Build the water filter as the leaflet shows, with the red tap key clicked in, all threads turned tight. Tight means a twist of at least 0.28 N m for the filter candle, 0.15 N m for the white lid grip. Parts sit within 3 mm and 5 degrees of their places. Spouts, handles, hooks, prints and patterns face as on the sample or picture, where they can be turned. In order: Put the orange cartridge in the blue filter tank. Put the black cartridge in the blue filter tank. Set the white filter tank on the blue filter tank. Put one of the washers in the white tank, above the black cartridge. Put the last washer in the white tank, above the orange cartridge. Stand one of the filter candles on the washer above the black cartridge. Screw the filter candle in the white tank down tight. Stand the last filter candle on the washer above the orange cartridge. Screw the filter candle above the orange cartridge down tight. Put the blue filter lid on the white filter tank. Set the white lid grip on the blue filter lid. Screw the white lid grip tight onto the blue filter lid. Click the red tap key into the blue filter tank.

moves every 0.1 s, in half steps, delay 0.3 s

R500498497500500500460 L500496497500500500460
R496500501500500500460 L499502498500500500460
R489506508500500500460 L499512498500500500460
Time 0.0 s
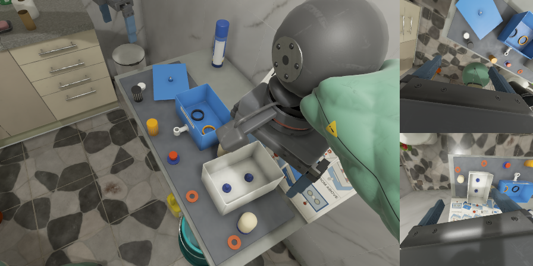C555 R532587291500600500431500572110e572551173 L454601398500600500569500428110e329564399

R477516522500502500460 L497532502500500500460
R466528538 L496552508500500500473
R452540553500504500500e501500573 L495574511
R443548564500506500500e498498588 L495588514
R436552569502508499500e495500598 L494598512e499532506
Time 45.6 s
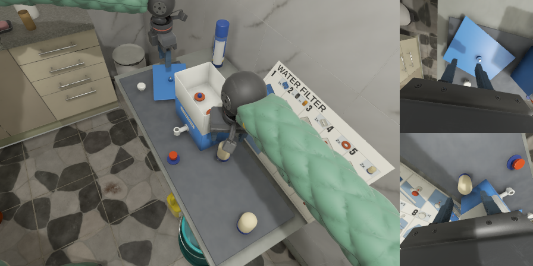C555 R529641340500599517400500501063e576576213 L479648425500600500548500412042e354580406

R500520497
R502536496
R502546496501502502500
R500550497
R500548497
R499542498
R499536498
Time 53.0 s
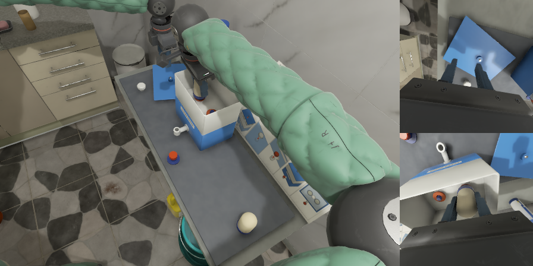C555 R511632377516598506464500593038e553561258 L479648425500600500548500412042e354580406

R501504494500584500500
R501504494500538500500
hold
hold
R500496497
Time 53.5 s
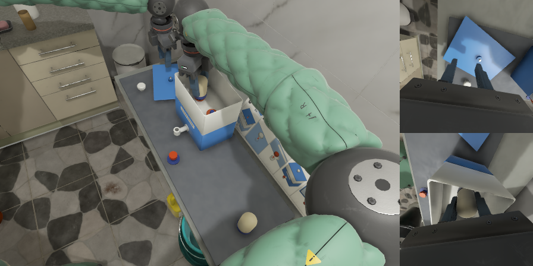C555 R511632376515598491553500585038e547558264 L479648425500600500548500412042e354579406

hold
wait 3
R500496497500500500511
hold
hold
hold
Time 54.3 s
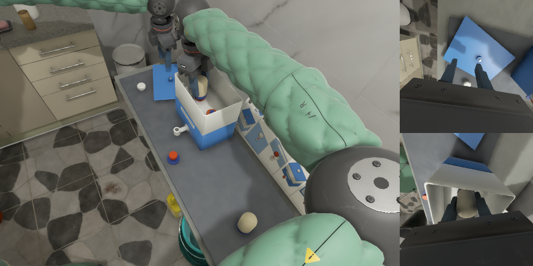C555 R511632376514598489560500580038e547558264 L479648425500600500548500412042e354579406

R498500497501500502500
R499502496504500505500
R500502497507500510500
R500498497511500515500
R499494498512500516500
R497494500512500513500
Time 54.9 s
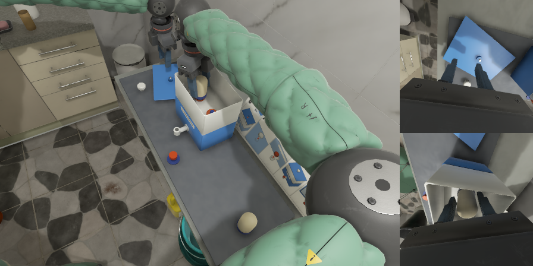C555 R511633376513599490560500580049e548559263 L479648425500600500548500412042e354579406

R496496498507500510500
R496496498504500505500
R499496498502482503500
R500496497501448502500
R502498496500418500500
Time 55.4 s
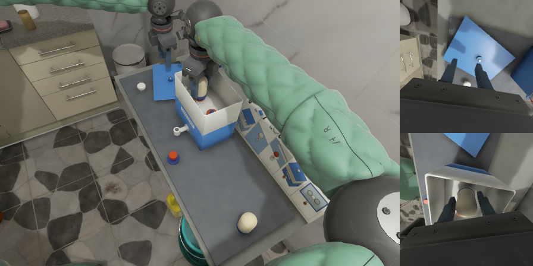C555 R510633376502600499560500580049e553563258 L479648425500600500548500412042e354579406

R500498497500400500500e499528513
R500498497500396500500
R499496498500394500500
R499496498500392500500
R499498498500390500500
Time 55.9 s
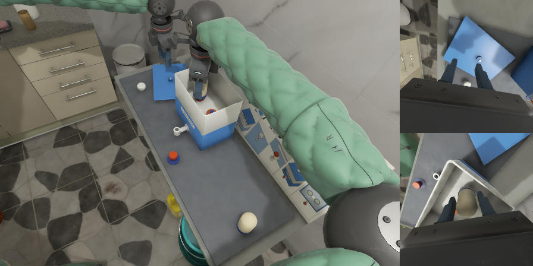C555 R510633376500600500521500598049e555567258 L479648425500600500548500412042e354579406

R500498497500392500500e498526511
R500496497500392500500
R499496496500414500460
R499498496500460500460
R499496498500504500460
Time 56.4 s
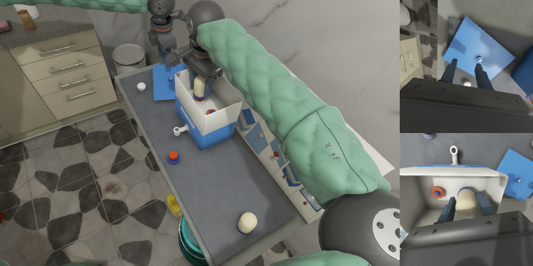C555 R510633376500600500432500573049e556572258 L479648425500600500548500412042e354579406

R499496498500536500460
R500496497502566499490
R500496497500592500490e491492509
R500496497500610500490
R500496497502614499500
